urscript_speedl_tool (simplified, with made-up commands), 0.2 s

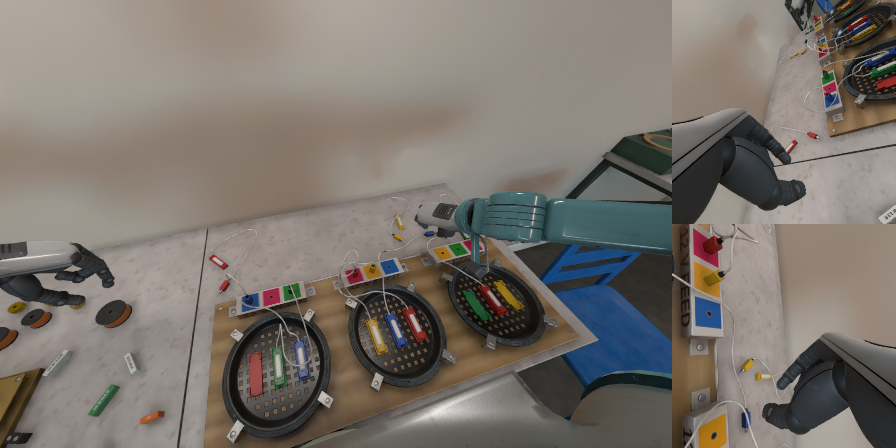R 235 414 356, 33 87 37, -75 0 66, 12, tips 16 28 124, 15 65 125, 6 44 74. L -413 355 170, 0 100 0, -69 0 -72, 14, tips 15 -26 124, 15 -67 126, 6 -44 74. Base. Head -16 48. Camera 524, 0 74 67, 100 0 0

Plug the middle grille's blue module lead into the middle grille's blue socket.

right: speedl(in_tool([-0.097, 0.034, 0.110, 0.31, -0.32, 0.54]), a=5)
right: rq_move(224)
right: set_thumb([0.000, 0.000, 0.000])
right: set_index([0.000, 0.000, 0.000])
right: set_middle([0.000, 0.000, 0.000])
left: speedl(in_tool([0.000, 0.000, 0.000, 0.00, 0.00, 0.00]), a=5)
left: rq_move(220)
left: set_thumb([0.000, 0.000, 0.000])
left: set_index([0.000, 0.000, 0.000])
left: set_middle([0.000, 0.000, 0.000])
set_base([0.000, 0.000, 0.00])
set_head([0.00, 0.00])
